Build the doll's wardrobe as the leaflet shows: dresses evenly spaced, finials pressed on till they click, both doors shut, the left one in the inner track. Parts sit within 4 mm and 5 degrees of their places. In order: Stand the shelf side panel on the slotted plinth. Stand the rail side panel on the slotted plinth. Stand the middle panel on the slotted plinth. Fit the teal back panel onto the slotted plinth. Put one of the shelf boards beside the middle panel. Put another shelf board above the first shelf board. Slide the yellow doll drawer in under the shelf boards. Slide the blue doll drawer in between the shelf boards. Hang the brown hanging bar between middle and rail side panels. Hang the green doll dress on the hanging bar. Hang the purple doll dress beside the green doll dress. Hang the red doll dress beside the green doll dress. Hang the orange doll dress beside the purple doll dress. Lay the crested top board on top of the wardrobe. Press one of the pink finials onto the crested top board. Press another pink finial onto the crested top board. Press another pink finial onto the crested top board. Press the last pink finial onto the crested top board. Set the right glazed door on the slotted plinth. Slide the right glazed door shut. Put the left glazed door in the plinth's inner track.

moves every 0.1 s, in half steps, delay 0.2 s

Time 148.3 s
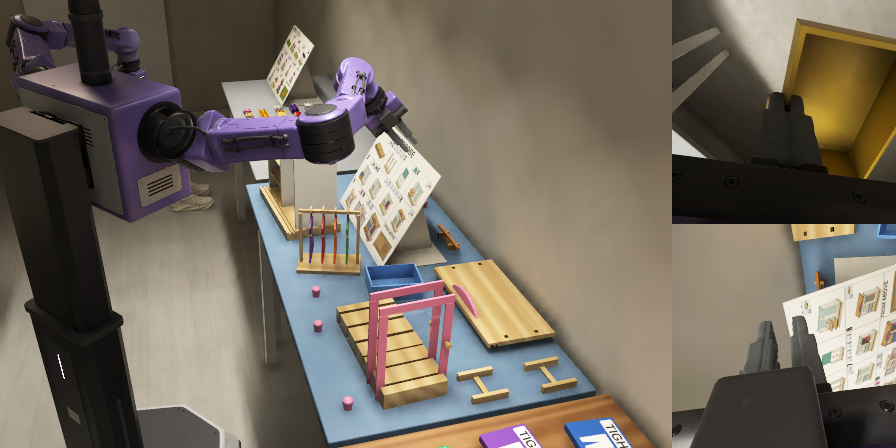C529 R547648611563577514425564483016e498606521 L342678754500600500412500548003e301602684

hold
hold
hold
hold
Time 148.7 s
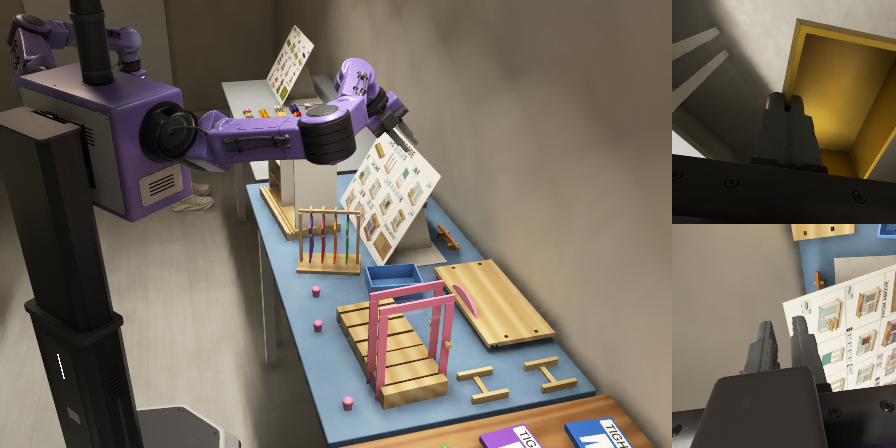C529 R547648611563577514425564483016e498606521 L343678754500600500412500548003e301602684

hold
hold
hold
hold
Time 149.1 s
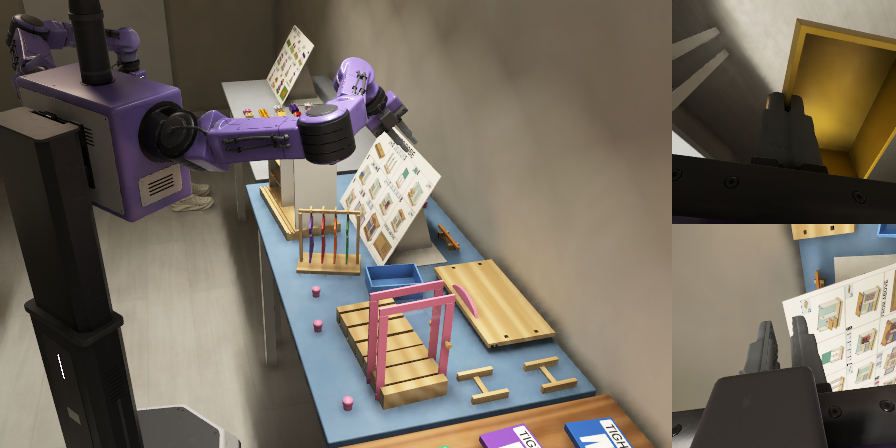C529 R547648612563577514425564483016e498606521 L342678754500600500412500548003e301602684

L510506492500508500500
L526512483500520500500
L550526466500540500500
L571536453500556500500
L590548440500570500500
